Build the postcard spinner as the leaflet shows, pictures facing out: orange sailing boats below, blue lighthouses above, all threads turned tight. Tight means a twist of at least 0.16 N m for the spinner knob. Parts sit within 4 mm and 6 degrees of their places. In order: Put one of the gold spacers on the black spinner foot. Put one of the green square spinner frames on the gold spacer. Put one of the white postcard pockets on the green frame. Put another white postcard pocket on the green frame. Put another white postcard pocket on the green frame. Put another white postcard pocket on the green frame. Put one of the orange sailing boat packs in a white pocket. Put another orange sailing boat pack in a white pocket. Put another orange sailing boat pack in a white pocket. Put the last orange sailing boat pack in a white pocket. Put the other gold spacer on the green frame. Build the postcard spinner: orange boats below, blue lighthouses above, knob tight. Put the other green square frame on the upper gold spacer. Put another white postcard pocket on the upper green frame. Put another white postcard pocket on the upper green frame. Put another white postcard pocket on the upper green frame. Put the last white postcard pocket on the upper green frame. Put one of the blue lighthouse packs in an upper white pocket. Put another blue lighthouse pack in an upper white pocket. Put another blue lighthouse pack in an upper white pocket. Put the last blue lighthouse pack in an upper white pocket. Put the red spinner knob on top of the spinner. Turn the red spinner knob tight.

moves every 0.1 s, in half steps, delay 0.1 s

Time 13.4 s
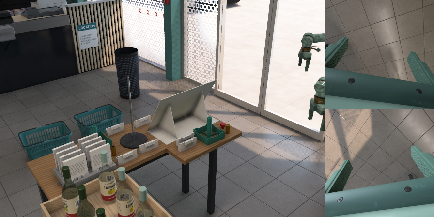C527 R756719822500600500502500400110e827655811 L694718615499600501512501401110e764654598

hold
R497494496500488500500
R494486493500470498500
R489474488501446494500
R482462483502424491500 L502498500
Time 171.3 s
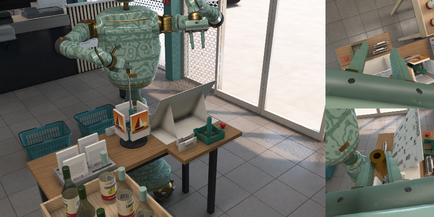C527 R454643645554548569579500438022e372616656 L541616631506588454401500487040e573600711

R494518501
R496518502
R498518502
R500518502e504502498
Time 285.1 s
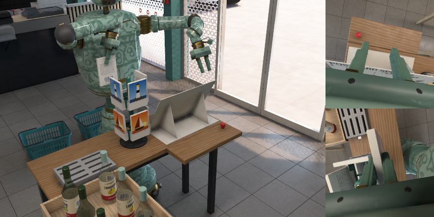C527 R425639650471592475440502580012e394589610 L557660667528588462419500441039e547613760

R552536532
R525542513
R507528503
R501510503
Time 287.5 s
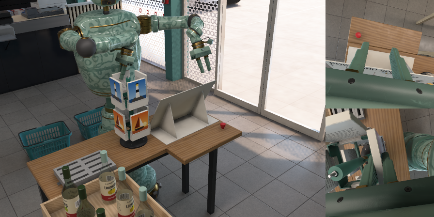C527 R438663656470592476440501580012e410606613 L557660667528588462419500441039e547613760

hold
hold
hold
hold
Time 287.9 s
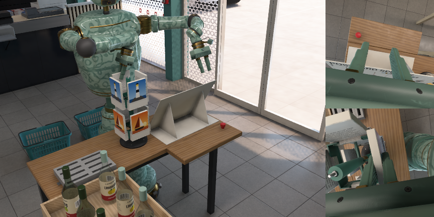C527 R438663656470592476440501580012e410606613 L557660667528588462419500441039e547613760

hold
hold
hold
hold
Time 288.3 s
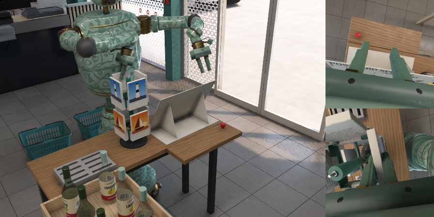C527 R438663656470592476440501580012e410606613 L557660667528588462419500441039e547613760

hold
hold
hold
hold
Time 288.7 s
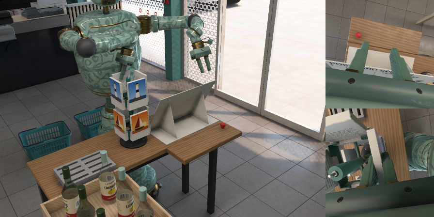C527 R438663656470592476440501580012e410606613 L557660667528588462419500441039e547613760

hold
hold
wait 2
R498500499500500500514 L507502523503488503504
R498498499 L518506549507472505511
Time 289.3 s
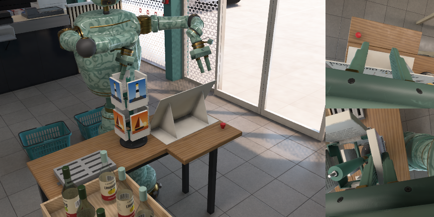C527 R438663656470592476440501580012e410606613 L557660667528588462420500440041e547613760

R500480500 L531512584511452509500
R500458500 L537516610513438515505
R499446497500498500500 L541516625512430518500
R500446485499494502500 L542518632511426520500
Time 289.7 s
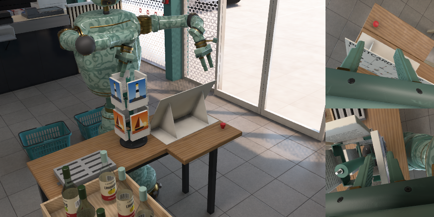C527 R439658655470592476440501580026e410603613 L564663686531593480447499415055e546613767

R507456450499478502500 L542520632510424522500
R511468415499460502500 L540518631507424525500
R510478384499444502500 L539518629502424525500
R500484371497434503500 L538518626500424524500
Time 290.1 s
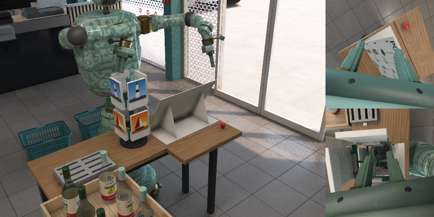C527 R440649643475592471425500566026e402592612 L573667714520598499499499400055e542614781

R479490370495424502500 L536516621497426521500
R457496374496416500500 L534514611496432520500
R445506377496416500500 L527510588494446515500
R443516381495420502500 L517506560496462509500
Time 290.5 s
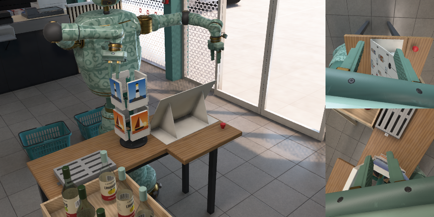C527 R435648616494592460401501516026e378587608 L580671738503600501549500413055e536614794

R459526379493426501500 L509504530498480504500
R479534375494432499500 L504502511
R491540376494440499500
R499538384492446499500
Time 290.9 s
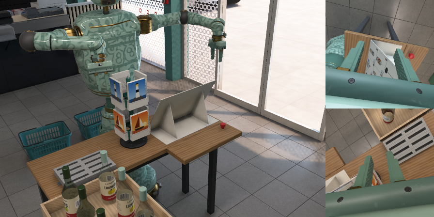C527 R428654590516590460407500464026e350595608 L582671744500600500560500420055e533613797

R501532409493460497500
R501522437495474498500
R501512468496486498500
R502504490
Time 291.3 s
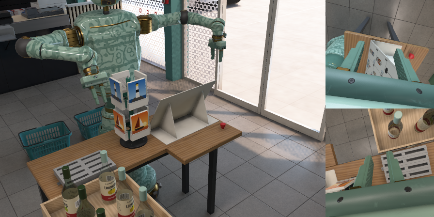C527 R428660573527588462419500442026e343602609 L582671744500600500560500420055e534613797

hold
hold
hold
B500500499
B500502492
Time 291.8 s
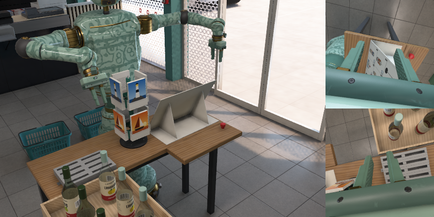C527 R428660573528588462419500441026e343603609 L582671744500600500559500420055e534613797

B499505479
B498509464
B497513451
B497516440
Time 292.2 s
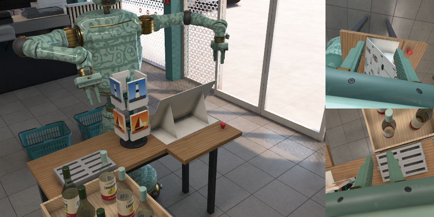C527 R418660574525588460415500447026e338603614 L585671733500600500553500415055e539613792

R500498500 B497518432
B497519427
B497519426
B497518429
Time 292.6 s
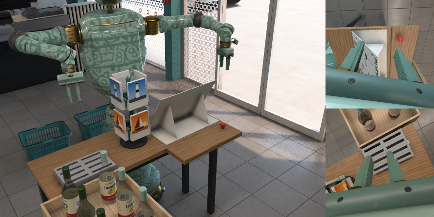C527 R394660581516588456406500465026e324603636 L588672704500600500535500406055e555613772

B497517435
B497515444
B497511456
B498508469
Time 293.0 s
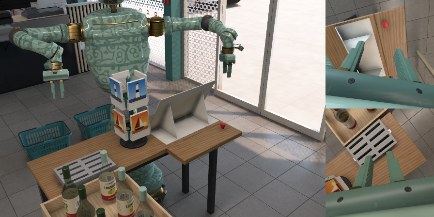C527 R373660593508588453401500483026e314603661 L587672678500600500517500402055e566613749

B499504484
hold
hold
hold
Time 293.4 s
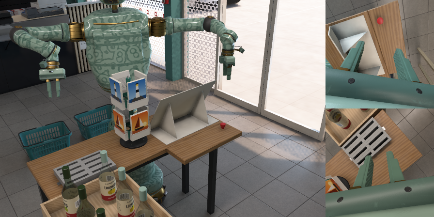C527 R368660596506588453401500487026e311603668 L586672672500600500513500401055e569613741

hold
L500522500
L500552500
L498586500
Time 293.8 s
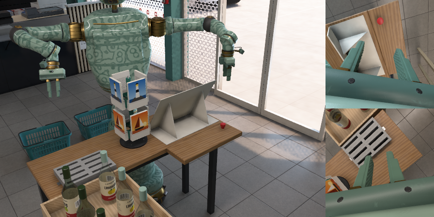C527 R368660596506588453401500487026e312603668 L585675672500600500513500401055e569614742

L498610500
L498626502
L498632500
L498636500500502500500
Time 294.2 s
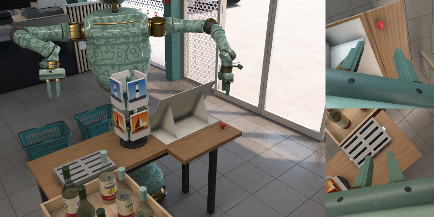C527 R368660596506588453401500487026e312603668 L585698671500600500514500401055e569616737

L498636500
L498630500
L498622500e485550439
L498598500
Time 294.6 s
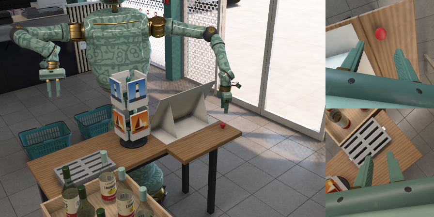C527 R368660596506588453401500487026e312603668 L585727671500600501513501401055e568625725

L500566500
L498534502
hold
hold
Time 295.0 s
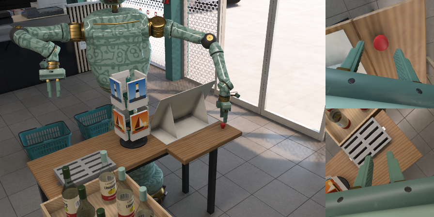C527 R368660596506588453401500487026e312603668 L585739671500600500513500401055e565633717

hold
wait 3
L502498500
hold
hold
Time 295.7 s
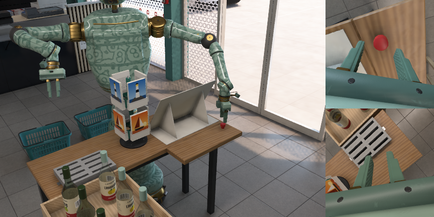C527 R368660596506588453401500487026e312603668 L585739671500600500513500401055e565633717

hold
L498508498498516500500
L498520498498532502500
L498534498500534500500
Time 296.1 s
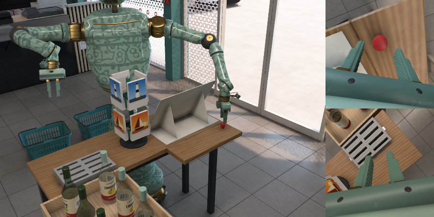C527 R368660596506588453401500487026e312603668 L585740671500600500505500400055e565633717

L498544498500528500500
L496546498500516500500
L498542500
L500526502
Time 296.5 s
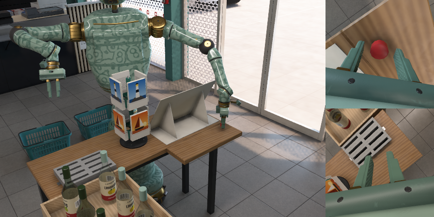C527 R368660596506588453401500487026e312603668 L584749670500600500488500401055e562640713

hold
hold
L500498500500500500493
hold
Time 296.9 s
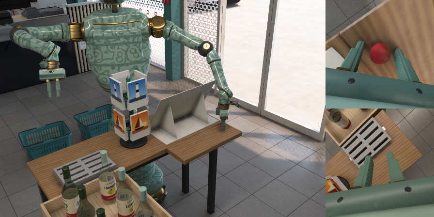C527 R368660596506588453401500487026e312603668 L584752670500600500489500401055e560643712

L500500500500500500493
hold
L500500502500500500493
hold
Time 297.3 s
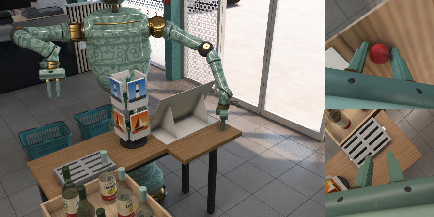C527 R368660596506588453401500487026e312603668 L584752670500600500488500401034e560643712

L500498500500500500493
hold
L500498500500500500494
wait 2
L500478500
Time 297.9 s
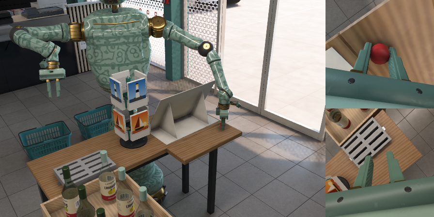C527 R368660596506588453401500487026e312603668 L584751670500600500488500401030e560643712

L498456498
L483438491
L466428483500500500500
L449414472500500498500
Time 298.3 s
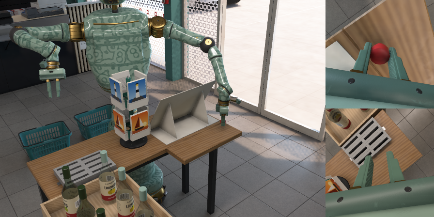C527 R368660596506588453401500487026e312603668 L583744669500600500488500401030e563636715

L437402467500500498500
L428394462500500498500
L426394462500500498500
L422394463
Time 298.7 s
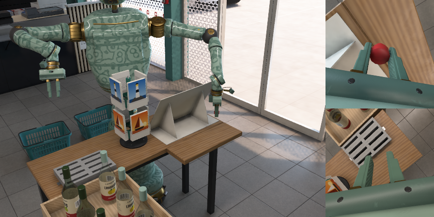C527 R368660596506588453401500487026e312603668 L571724663502600499488499401030e567625720

L419394463502500498500
L415396465
L411398468500502498500
L407400472e495474468
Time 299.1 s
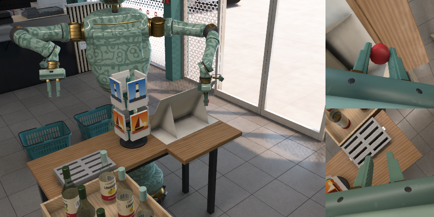C527 R368660596506588453401500487026e312603668 L554702655504600499488499401030e568620721

L405402474502500500500e492470457
L402404478502500498500
L396410483
L391416487
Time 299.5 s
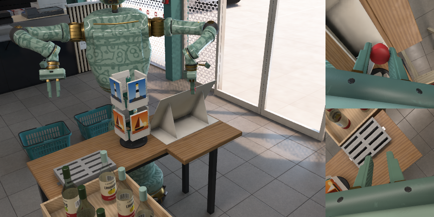C527 R368660596506588453401499487026e312603668 L534681650506600498488499401030e566614713

L387420492
L385424496
L380428500502502500500
L376432501
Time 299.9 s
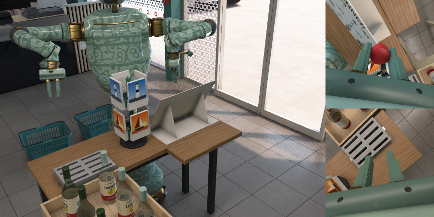C527 R368660596506588453401499487026e312603668 L511664648506600499488499401030e560608698

L376436501e432460415
L375442497500500504500
L373444491
L370454483501500508500
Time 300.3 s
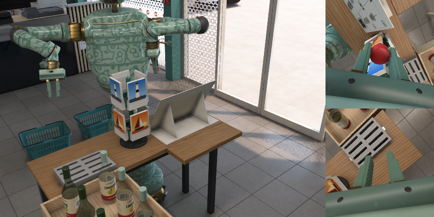C527 R368660595506588453401500487026e312603668 L486650648507600499487500401030e546600680

L370464477501502510500
L384486476501502510500
L406506478501500508500
L443526487501500506500
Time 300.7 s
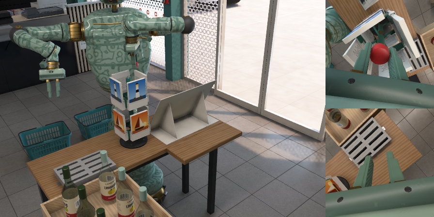C527 R368660595506588453401500487026e312603668 L460643644502600500486500401030e526597666

L475538494
L496528496
L500512500500500502500
hold
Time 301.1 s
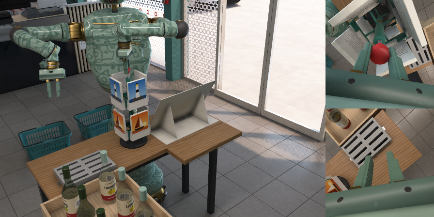C527 R368660595506588453401500487026e312603668 L452649642500600500486500401030e521601662

hold
L500506502498500500500
L502512504
L502514504498500500500
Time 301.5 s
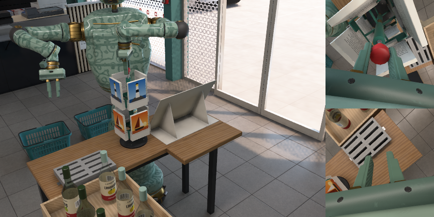C527 R368660596506588453401500487026e312603668 L452650642499600500486499401030e521602662

L500514502
L500514502
L500514502
L500510502
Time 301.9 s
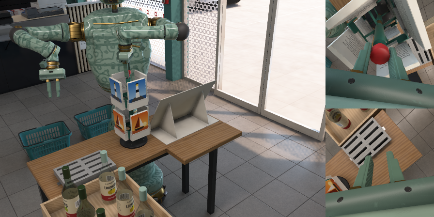C527 R368660596506588453401500487026e312603668 L452653642499600499487499401030e521604662

hold
hold
L498504502500550500500
L498504502500598500500
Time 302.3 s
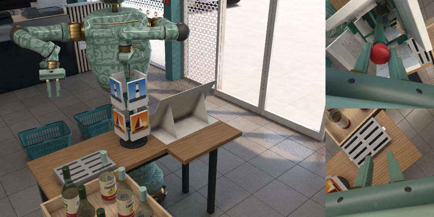C527 R368660595506588453401500487026e312603668 L452654642499600499487499401030e522604662

L498504502500618500500
L498504502500620500500
L498504502500620500500
L498504502502620500500
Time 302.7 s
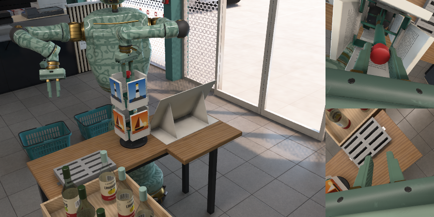C527 R368660596506588453401500487026e312603668 L452654642499600499421499438030e522600663

L498502502502620500500
L498502502502622500500
L498502502502622500500
L498502502502622500500
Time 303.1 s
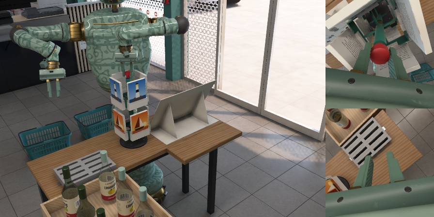C527 R369660596506588453401499487026e312603668 L452654642499600501402499520030e521595664

L498502502502622500500
L498502502502622500500
L498502502502622500500
L498502502502620500500
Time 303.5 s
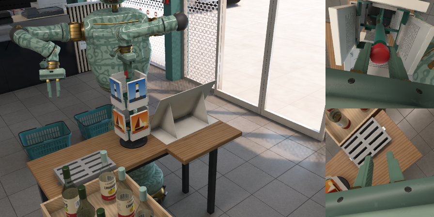C527 R368660596506588453401500487026e312603668 L452654642500600501453499588030e520591665

L498502502502620500500
L498502502502622500500
L498502502502622500500
L498502502502622500500
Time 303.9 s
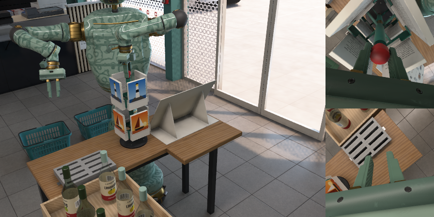C527 R368660596506588453401500487026e312603668 L452654642501600500537500593030e519588665

L498502502500622500500
L498502502500622500500
L498502504502620500500
L498502504500620500500
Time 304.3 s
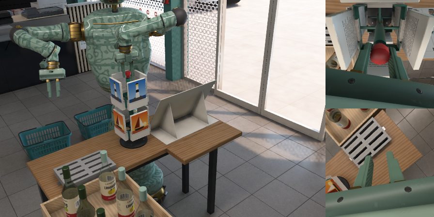C527 R368660595506588453401500487026e312603668 L452654642501600498595500531030e519586666

L498502504500620500500
L498502504502614500500
L498502504502574500500
L500502504500528500500
